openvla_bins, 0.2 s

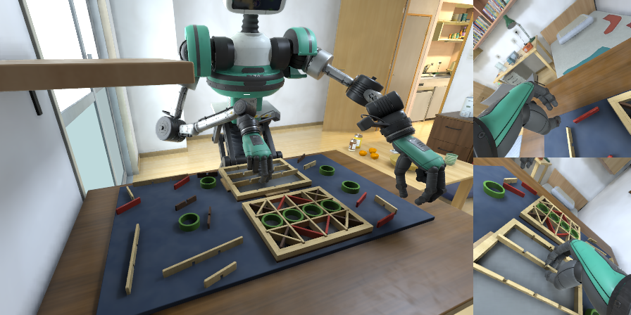R 79 62 729, 2 93 36, 31 33 -89, 9, tips 15 36 123, 26 60 125, 6 60 125, -10 42 57, -22 41 52. L 410 89 543, 4 94 33, -51 -26 82, 19, tips 15 -30 124, 23 -63 125, 6 -64 125, -10 -40 66, -21 -39 59. Base. Camera 384, -1 -92 -40

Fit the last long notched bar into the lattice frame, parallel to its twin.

128 113 122 128 128 128 29 128 128 129 127 128 128 129 128 128 128 128 132 129 127 130 128 128 128 128 128 128 51 128 128 128 128 128 128 128 128 128 128 128 128 128 128 128 128 128 128
